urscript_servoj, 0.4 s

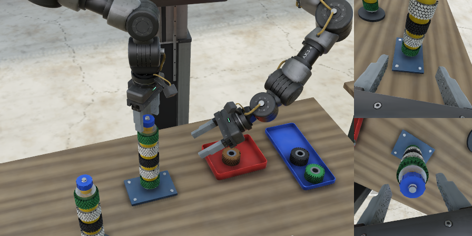R joints 103 18 -113 98 -69 9 119, 528 -144 1037, 0 0 -100, 78 -63 0, 70. L joints 71 27 -116 85 -2 18 -118, 523 4 917, 2 -87 -49, -100 -2 0, 74. Torso joints 844. Camera 1532 -260 1890, -75 15 -64, 19 98 1
servoj([1.7919, 0.3066, -1.9762, 1.7124, -1.2074, 0.1606, 2.0731]) # right
rq_move(93) # right
servoj([1.2462, 0.4642, -2.0227, 1.4888, -0.0429, 0.3145, -2.0659]) # left
rq_move(82) # left
set_torso([0.844])

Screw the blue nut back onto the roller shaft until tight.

servoj([1.8934, 0.3516, -1.9777, 1.7605, -1.2276, 0.2421, 2.0693]) # right
servoj([1.2412, 0.4604, -2.0236, 1.4809, -0.0408, 0.3167, -2.0683]) # left
set_torso([0.847])
